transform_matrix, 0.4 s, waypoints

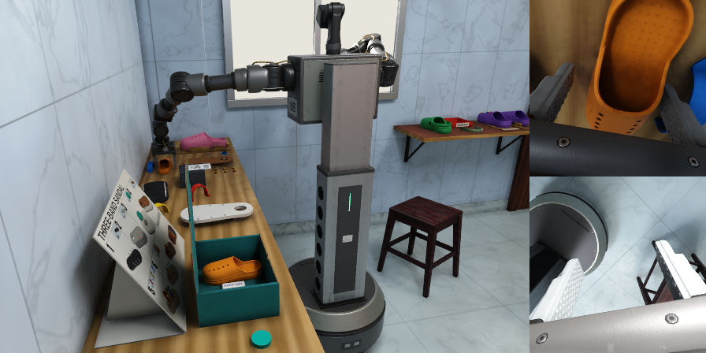R 421 -128 222, 6 8 -100, 80 -60 0, 72. L 398 738 27, 27 -2 -96, 8 100 0, 81. Base. Camera -1492 679 611, 91 -22 -34, -24 -97 -2
right matrix: 0.601 0.797 0.057 0.421 0.794 -0.603 0.079 -0.128 0.098 -0.002 -0.995 0.222; gripper: 0.072
left matrix: -0.960 0.078 0.269 0.398 0.074 0.997 -0.024 0.738 -0.270 -0.003 -0.963 0.027; gripper: 0.081
base: 0.000 0.000 0.000

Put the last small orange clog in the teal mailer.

right matrix: 0.601 0.797 0.058 0.420 0.794 -0.603 0.079 -0.128 0.098 -0.002 -0.995 0.222
left matrix: -0.957 0.078 0.278 0.397 0.075 0.997 -0.023 0.739 -0.279 -0.001 -0.960 0.027; gripper: 0.041
